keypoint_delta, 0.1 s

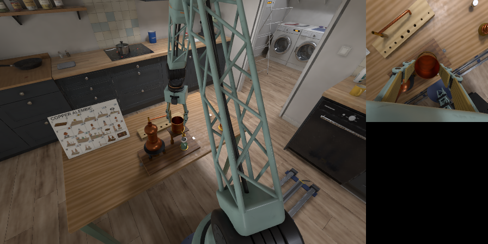R -37 675 744, 0 100 0, 98 0 -20, 83. Base. Camera 898, 0 68 73, 100 0 0

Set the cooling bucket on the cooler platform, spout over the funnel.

R500500500485500503515500497 B500500500
